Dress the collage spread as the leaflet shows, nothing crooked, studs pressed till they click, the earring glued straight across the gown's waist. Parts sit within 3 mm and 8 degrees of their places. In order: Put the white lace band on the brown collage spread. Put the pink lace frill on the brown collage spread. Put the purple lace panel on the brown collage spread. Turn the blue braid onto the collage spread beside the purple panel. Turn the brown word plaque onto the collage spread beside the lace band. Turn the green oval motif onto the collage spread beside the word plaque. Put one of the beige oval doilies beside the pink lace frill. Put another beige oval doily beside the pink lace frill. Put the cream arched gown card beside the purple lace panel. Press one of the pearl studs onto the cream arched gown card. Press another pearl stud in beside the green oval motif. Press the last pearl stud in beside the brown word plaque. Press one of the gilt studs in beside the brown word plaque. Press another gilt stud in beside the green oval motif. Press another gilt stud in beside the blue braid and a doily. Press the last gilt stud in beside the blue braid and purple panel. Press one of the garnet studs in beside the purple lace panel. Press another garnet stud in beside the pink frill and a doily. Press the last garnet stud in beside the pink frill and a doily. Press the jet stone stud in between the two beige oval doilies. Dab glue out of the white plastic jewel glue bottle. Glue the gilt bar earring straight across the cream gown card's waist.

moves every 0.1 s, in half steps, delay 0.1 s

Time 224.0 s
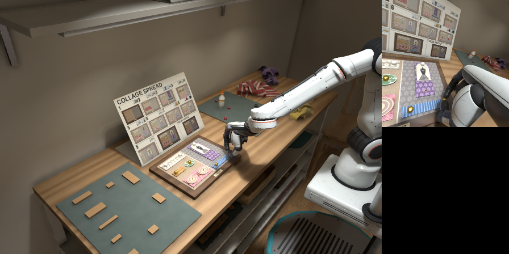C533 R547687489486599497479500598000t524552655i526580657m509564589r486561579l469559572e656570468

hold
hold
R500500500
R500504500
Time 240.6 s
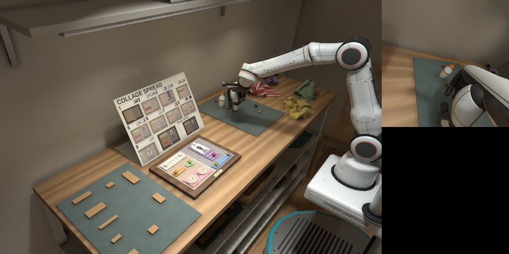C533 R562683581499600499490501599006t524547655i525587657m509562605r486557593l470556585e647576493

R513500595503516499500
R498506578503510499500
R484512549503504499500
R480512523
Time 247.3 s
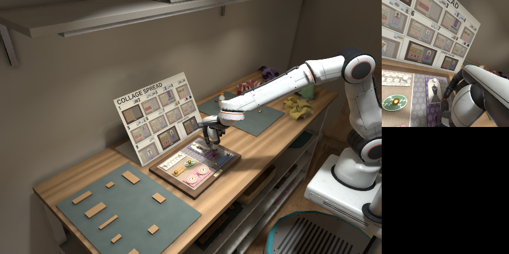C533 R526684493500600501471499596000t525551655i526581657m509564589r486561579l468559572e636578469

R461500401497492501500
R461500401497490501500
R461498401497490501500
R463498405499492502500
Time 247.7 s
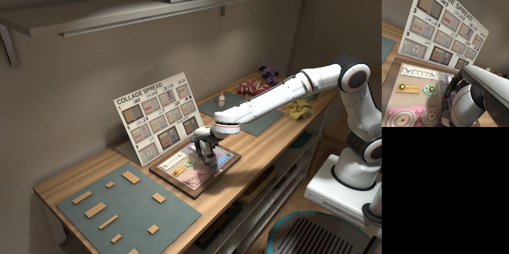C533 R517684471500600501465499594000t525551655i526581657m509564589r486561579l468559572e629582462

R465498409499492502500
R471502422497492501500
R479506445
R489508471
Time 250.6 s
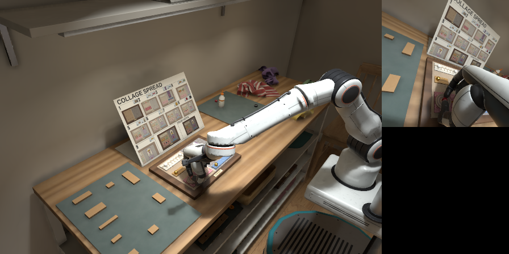C533 R509689450498600500459499591000t523551654i526581656m509564589r485561579l468560572e620591452

R503498499
R500494500
hold
hold
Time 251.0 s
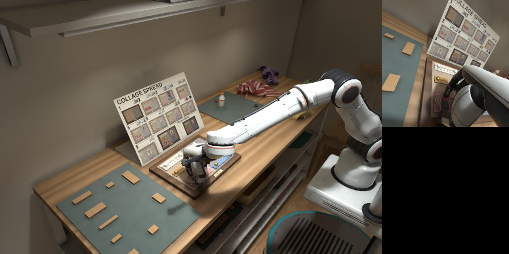C533 R509689450499600500459500591000t524552655i527581657m509564589r485561579l468560572e620591452

Rt502516492i502484491
Rt501505497i501494497
Rt500499500i500501500
Rt500498500
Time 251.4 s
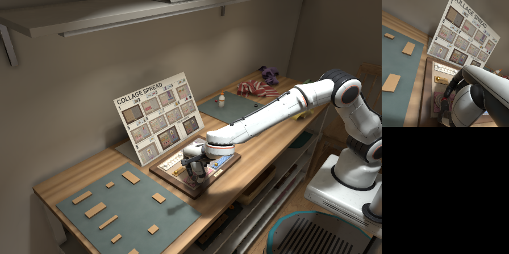C533 R509689450499600500459500591000t524552655i526581657m509564589r485561579l468560572e620591452

Rt500497500i500503500
Rt500497500i500503500
Rt500497500i499504500m500499505r500498503l501498503
Rm500498510r501496505l500498505
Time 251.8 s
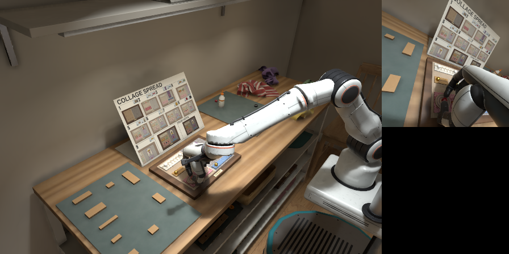C533 R509688450499600500459500591004t524549655i526584657m509564589r485561579l468560572e620591452

Rm500498511r500497509l501497508
Rm500500509r500499505l501498507
R503494502m500500506r500500503l501500504
R504476508r500500503l501500502
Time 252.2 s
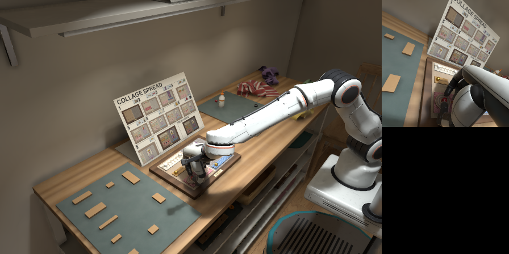C533 R509688450499600500459500591006t524547655i525586657m509561601r486557588l469556580e620591452

R507460522500498500500m500500502l501500503
R516460552500492500500r500500503l501499503
R526474580498490499500m500500501r500500503
R532480596498490499500r500500503
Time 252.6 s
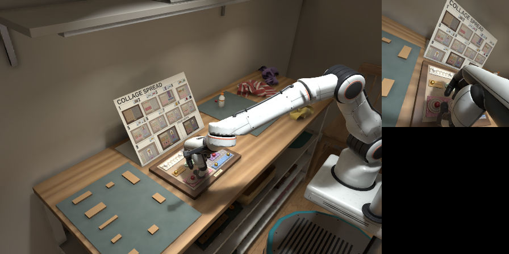C533 R510682455499600500457499590006t524547655i525586657m509561604r486557591l470556583e624587455

R533480602500488500500l500500501
R533480602502488501500
R533482602502488501500
R533484602500488500500
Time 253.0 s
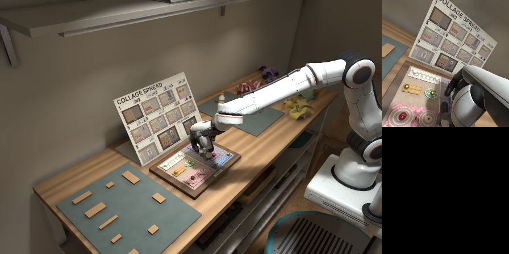C533 R516679477500600500449500586006t524547655i525586657m509561605r486557593l470556585e634579465

R533484602500488500500
R531482603502488501500
R530482602502488501500
R530484602502488501500
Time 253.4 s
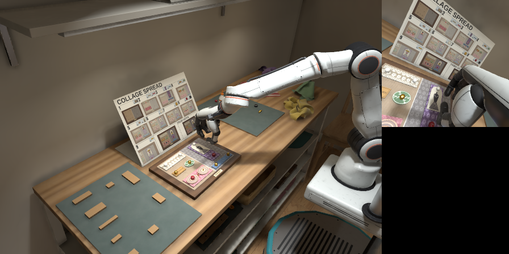C533 R523675499500600499441500580006t524547655i525586657m509561605r486557594l469556585e643574472

R530484605502488501500
R530484602500488500500
R530480602502488501500
R531482601502488501500
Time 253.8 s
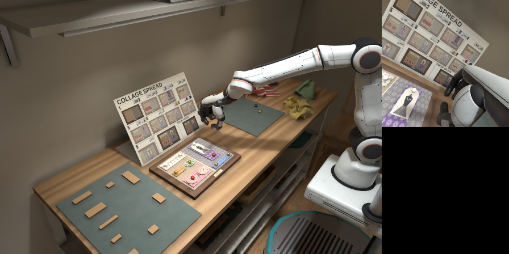C533 R528673519500600499434500575006t524547655i525586657m509561605r486557594l469556585e649572478

R531482601502490501500
R531480603502490501500
R533478602500488500500
R534480603500488500500
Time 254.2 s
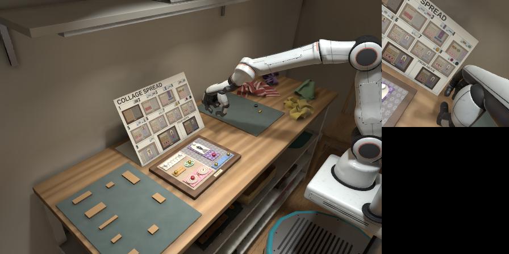C533 R535669544500600499426500568006t524547655i525586657m509561605r486557594l469556585e651572484

R534482603502488501500
R534482603502488501500
R533482602502488501500
R533484602502488501500
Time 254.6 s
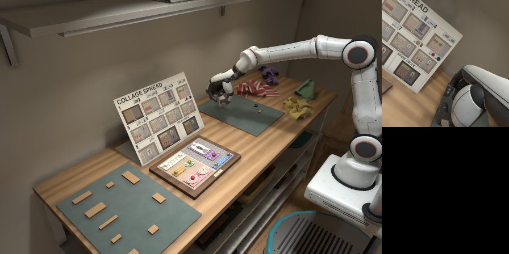C533 R542665567500600499420501560006t524547655i525586657m509561605r486557594l469556585e651574491

R533488602501488503500
R528494601499488502500
R527498603500488500500
R521508601502486501500
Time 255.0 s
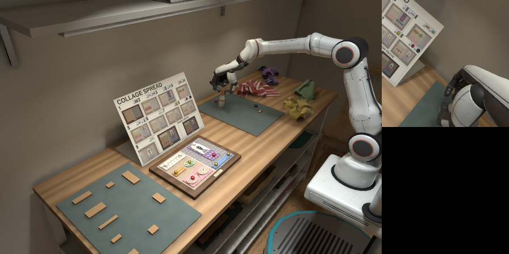C533 R548663589500600499415501552006t524547655i525586657m509561605r486557594l469556585e648579503

R514518601502484501500
R501540595502484501500
R489556584502484501500
R479570563502484501500
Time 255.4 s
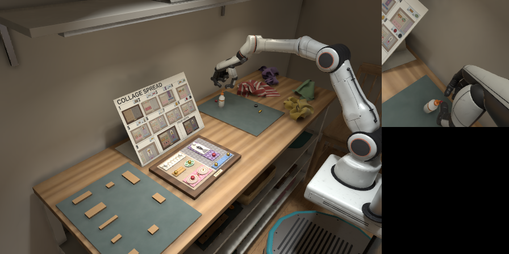C533 R550667611500600499409501541006t524547655i525586657m509561605r486557594l469556585e643591520

R474574543503488502500
R476564525503492502500
R482546512503494502500
R491522503
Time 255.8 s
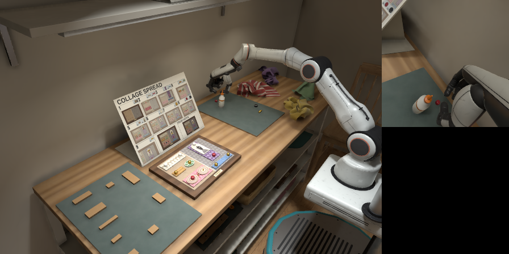C533 R545682622501600499405501532006t524547655i525586657m509561605r486557594l469556585e636607532

hold
hold
hold
hold
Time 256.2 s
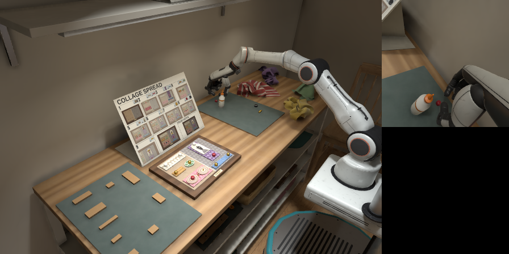C533 R544685623500600500405500531006t524547655i525586657m509561605r486557594l469556585e636609533

hold
R499500497
hold
hold
hold
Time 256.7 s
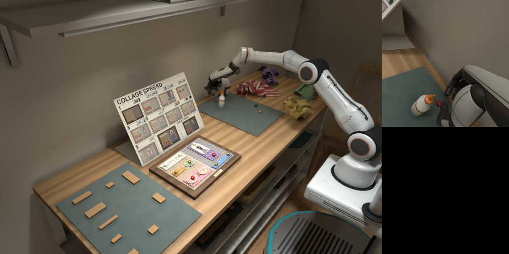C533 R544686623500600500405500531006t524547655i525586657m509561605r486557594l469556585e635609533

R501514498
R500528500
R500534500
R501526498
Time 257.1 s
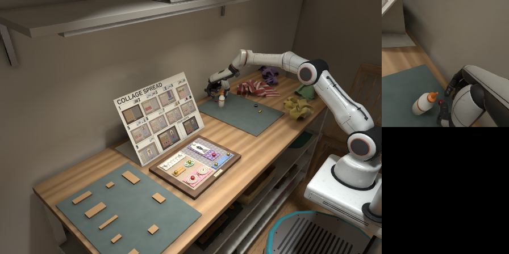C533 R543690623500600500405500531006t524547655i525586657m509561605r486557594l469556585e635610533

R501520498
R501516498
hold
hold
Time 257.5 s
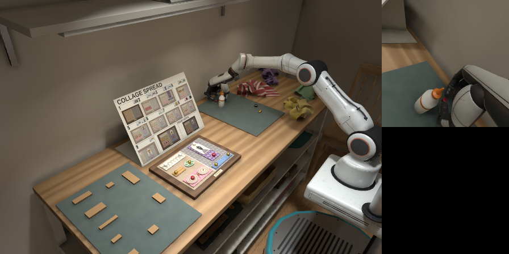C533 R543695623500600500405500531006t524547655i525586657m509561605r486557594l469556585e635611534

hold
R503498499
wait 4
R502498501
hold
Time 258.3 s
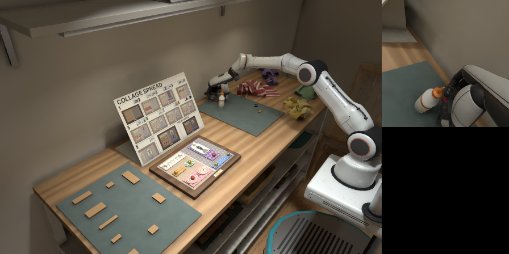C533 R544695623500600500405500531006t524547655i525586657m509561605r486557594l469556585e635611534

hold
hold
Rt500505500i500494500
hold
Rt500505500i500494500
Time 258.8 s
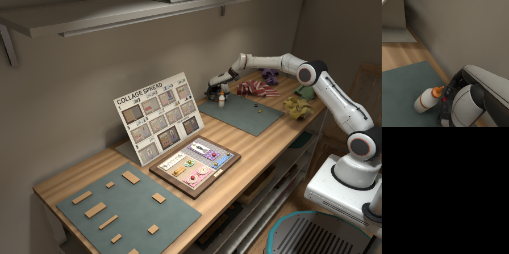C533 R544695623500600500405500531002t524549655i525584657m509561605r486557594l469556585e635611534

Rt500499500i500498499
Rt501502498i501496497m500501499r500500499l501500499
Rt501505497i502493496m500500496r500500496l501500496
Rt501509496i502491496m500500495
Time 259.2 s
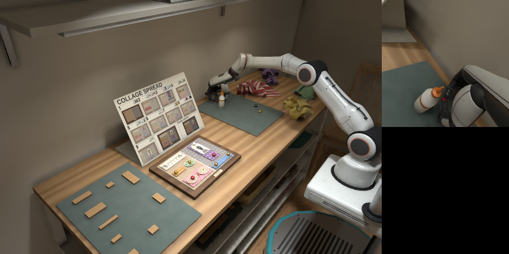C533 R544695623500600500405500531000t525550655i526581657m509562604r486557593l470556584e635611534

Rm500500495r500500496l501501496
Rt501509496m500500495r500500496l501501496
Ri501492496m500500496r500500496
Rm500500496r500501496l500501497
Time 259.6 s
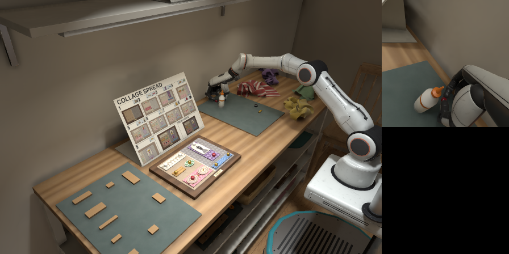C533 R544694623500600500405500531000t525551654i526580657m509562598r486557587l470557579e635611534

Rm500500496r500501496l500501497
hold
R502486497m500500496r499501496l500501497
R502464497
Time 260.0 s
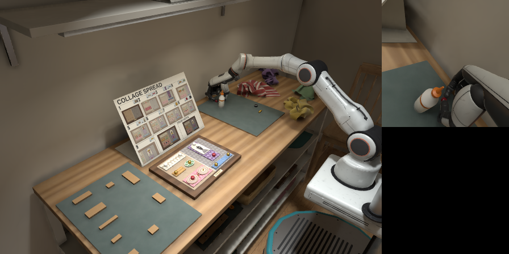C533 R544694623500600500405500531000t524551654i526580657m509562594r486558583l470558576e635611534

R506436494m500501497r499501497l500501497
R515416486499502502500m500502498r500502498l500501498
R523406472
R529410454498504499500
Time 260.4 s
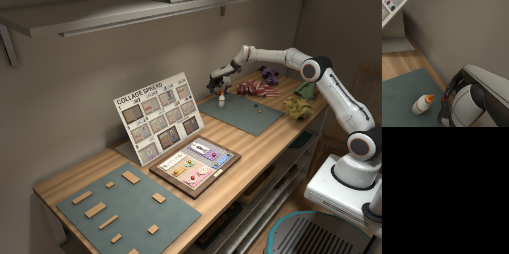C533 R546680621499600500405499532000t524551654i526580657m509563590r486559580l469559572e637606531

R526422433
R515438414498504499500
R504460401498504499500
R494478395498504499500
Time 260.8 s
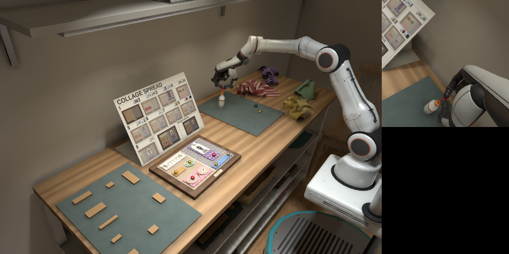C533 R550666608498600500406499534000t524551654i526580657m509564589r486560579l469559572e644590519

R486492392
R481502393498502496500
R479510392499504497500
R477514395498504499500
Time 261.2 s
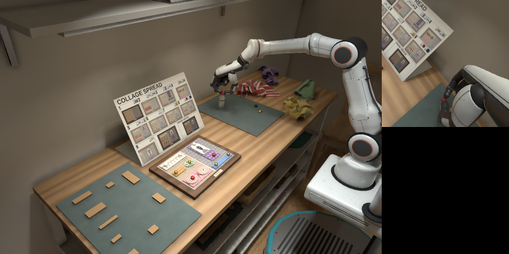C533 R547664583499600500407499537000t524551654i526580657m509564589r486560579l469559572e649579503

R477514395498502499500
R475516394498502499500
R477518395
R477518398500502500500
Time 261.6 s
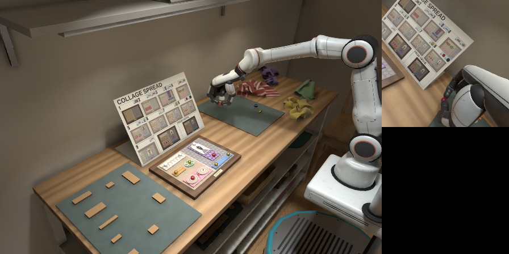C533 R542667562499600500408500540000t524551654i526580657m509564589r486560579l469559572e652574492

R476516397500504500500
R477516395
R479516396498502499500
R479514396497504501500
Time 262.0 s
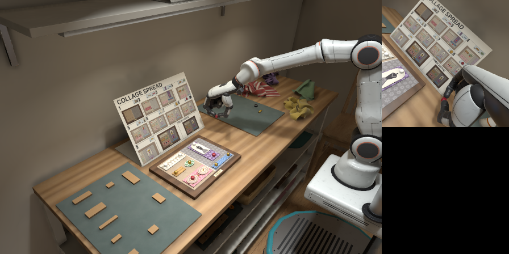C533 R536672537500600500409500542000t524551654i526580657m509564589r486560579l469559572e654571484

R479512396
R480512394499502502500
R479514396500504500500
R479514396498504499500
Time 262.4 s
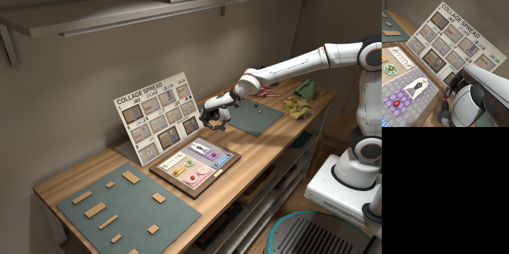C533 R531676514499600500410499544000t524551654i526580657m509564589r486560579l469559572e655571478

R479514396
R479514396497502501500
R478516396497504501500
R477516395499504502500
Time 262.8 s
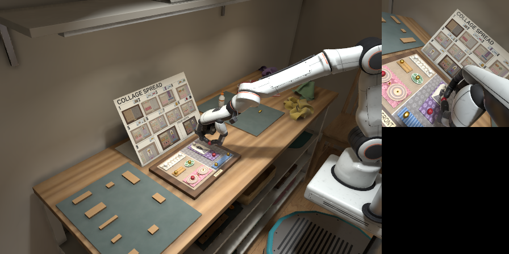C533 R527679494500600500411500546000t524551654i526580657m509564589r486560579l469559572e652571473

R476516399
R480516404498502499500
R483516421498502499500
R488516443499502502500
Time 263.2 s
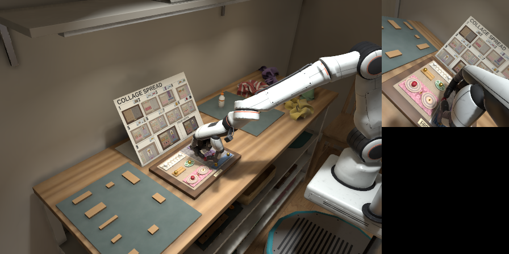C533 R521683470500600500413500549000t524551654i526580657m509564589r486560579l469559572e645573468

R494514467
hold
hold
hold
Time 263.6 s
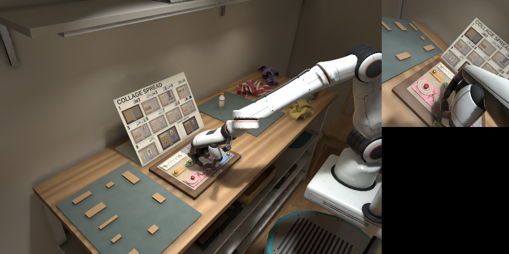C533 R519686464499600500413500550000t524551654i526580657m509564589r486560579l469559572e642575465

hold
hold
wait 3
R503502502
R503504502500502500500
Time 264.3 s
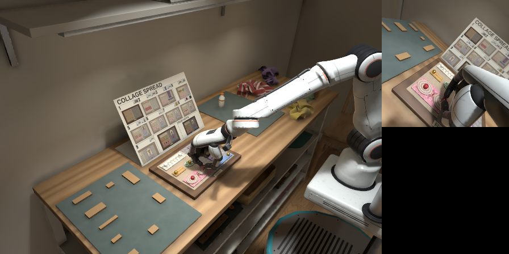C533 R519685464499600499413500550000t524551654i526580657m509564589r486560579l469559572e642575465

R502506501
R500506500
R502506501
R502504501
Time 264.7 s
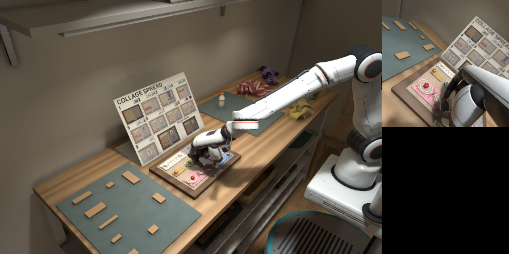C533 R519687464499600499414500550000t524551654i526580657m509564589r486560579l469559572e641575465

hold
hold
R503498499
hold
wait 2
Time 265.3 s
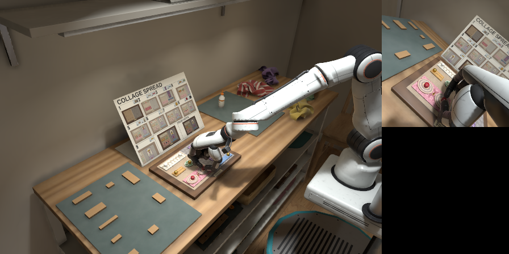C533 R519688464499600500414500550000t524551654i526580657m509564589r486560579l469559572e641575465

R502500501t502515493i502487494m500500501r499501501l501500501
R502504501t503520489i503482490
R502508501t504521489r500501500
R503510499t503522488i502480488m500500499r500501499l500500499
R501514498t504522488
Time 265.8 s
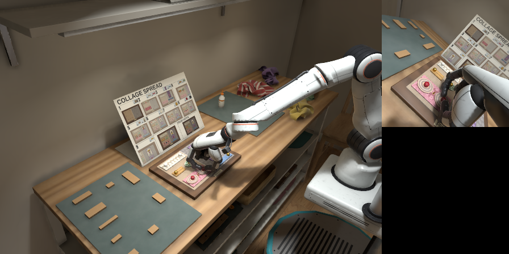C533 R519689464499600499414500550000t523551654i537578657m509564590r486561580l469559573e641575465

R502518501501500498500t506522489
R505520503t507522489
hold
R507510504
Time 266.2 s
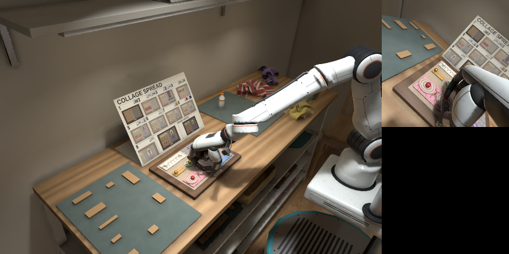C533 R519689463499600500413499550000t523551654i526580657m509564589r486561580l468559572e640576465

R507502504t504522490i504479488
R505496503
R505494503
R503494502
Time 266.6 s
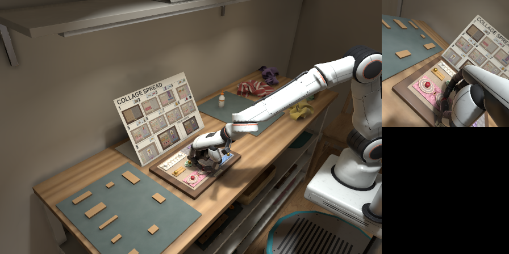C533 R519689464500600500414500550000t524551655i527580658m509564589r486561580l468559572e641576465

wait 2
Rt501511495i501489494
Rt500500499i500499500
Rt500499500i500501500
R503496502t500498500i500502500
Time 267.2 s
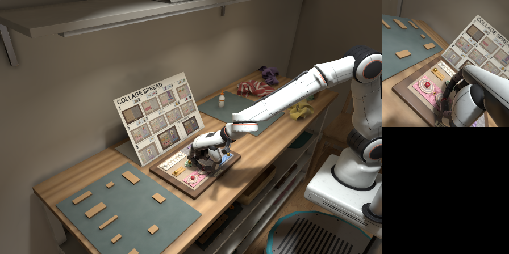C533 R519689464500600500414500550000t524551656i527580658m509564589r486561580l468559572e641575465

R503498502t500497500i500503500
Rt500497500i500503500
Rt500493499i499508499m500499506r500497504l501498504
Rt500496500i498506499m500499508r500496505
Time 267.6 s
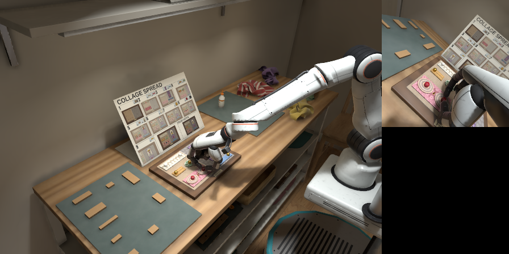C533 R519688464500600500414500550003t524549655i527583658m509564589r486561580l468559572e641575465

Rt500497500i498504499m500499508r500497509l501497508
Rm499500509r500500506l500499505
Rm499500508r500500504l501499503
Rm500500506r500500503l501500502
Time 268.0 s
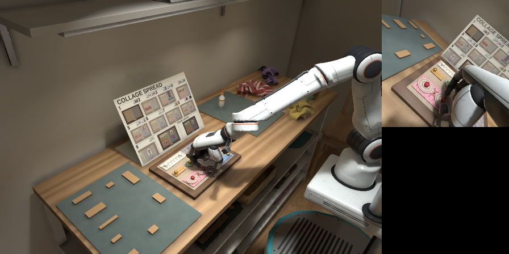C533 R519688464500600500414500550010t524544655i525589657m509562599r486557588l469556580e641575465

R504488505m500500503r500500503l501500502
R510468514r500500503l500500502
R523464535r500500503l500500503
R538478562500502500500
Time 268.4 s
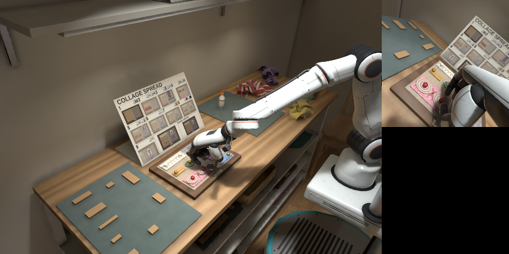C533 R520686465500600500414500550011t524544655i525589657m509562605r486558591l469556582e643574466

R548494583500504500500
R554498592500504500500l501499501
R555498593500504500500
R555498593500504500500
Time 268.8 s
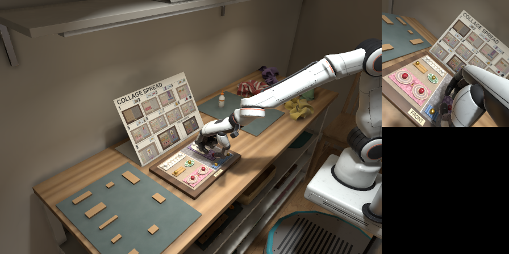C533 R529683482499600500415499552010t524544655i525589657m509562605r486558593l469556584e652571470

R554498595501504498500
R554500595501506498500
R554500595
R555498593501504498500
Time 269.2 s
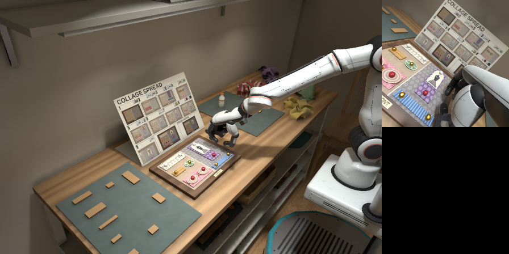C533 R539683500499600499416500554010t524544655i525589657m509562605r486557594l470555585e661569474

R557498594503504499500
R555498593503504499500
R556500596501506498500
R554498595
